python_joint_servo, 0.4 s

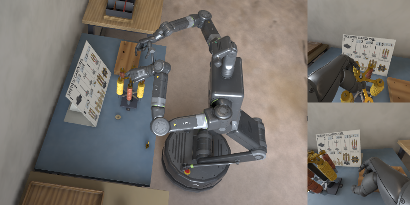R joints 91 74 -76 117 78 -43 74, 528 -216 191, 12 68 -72, 99 -17 0, 31, tips 14 15 124, 15 78 126, 7 44 74, -10 40 66, -22 39 59. L joints 91 20 -56 109 42 -103 109, 556 7 266, 30 -50 -81, -86 -51 0, 26, tips 15 -18 125, 15 -75 126, 6 -44 66, -10 -41 59, -22 -40 53. Torso joints 184. Base. Camera 463 1163 1626, -3 -58 -81, -99 -11 11
right.servo_j([1.595, 1.287, -1.321, 2.048, 1.366, -0.754, 1.283])
right.gripper.move(0.031)
right.move_thumb(0.014, 0.015, 0.124)
right.move_index(0.015, 0.078, 0.126)
right.move_middle(0.007, 0.044, 0.074)
right.move_ring(-0.010, 0.040, 0.066)
right.move_little(-0.022, 0.039, 0.059)
left.servo_j([1.583, 0.350, -0.986, 1.905, 0.727, -1.800, 1.910])
left.gripper.move(0.026)
left.move_thumb(0.015, -0.018, 0.125)
left.move_index(0.015, -0.075, 0.126)
left.move_middle(0.006, -0.044, 0.066)
left.move_ring(-0.010, -0.041, 0.059)
left.move_little(-0.022, -0.040, 0.053)
torso.move(0.184)
base.move(0.000, 0.000, 0.000)

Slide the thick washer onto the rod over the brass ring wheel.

right.move_thumb(0.015, 0.015, 0.124)
right.move_ring(-0.010, 0.040, 0.065)
right.move_little(-0.021, 0.039, 0.058)
left.servo_j([1.654, 0.329, -0.955, 1.861, 0.779, -1.834, 1.890])
left.gripper.move(0.027)
left.move_index(0.015, -0.076, 0.126)
left.move_middle(0.006, -0.044, 0.074)
left.move_ring(-0.010, -0.041, 0.064)
left.move_little(-0.022, -0.040, 0.057)
